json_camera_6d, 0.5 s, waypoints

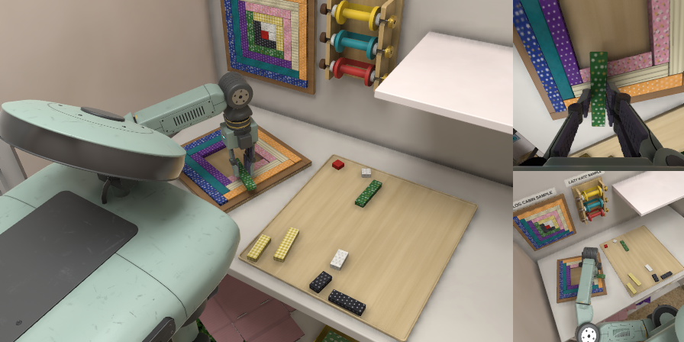R -38 -7 1395, 5 76 65, 92 -29 27, 24. Base. Camera 939, -6 -77 -63
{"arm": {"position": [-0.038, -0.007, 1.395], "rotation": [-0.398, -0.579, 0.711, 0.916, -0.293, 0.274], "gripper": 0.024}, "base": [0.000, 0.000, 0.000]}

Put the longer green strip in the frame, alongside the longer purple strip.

{"arm": {"position": [-0.107, -0.047, 1.464], "rotation": [-0.601, -0.507, 0.617, 0.798, -0.418, 0.433], "gripper": 0.014}, "base": [0.000, 0.000, 0.000]}
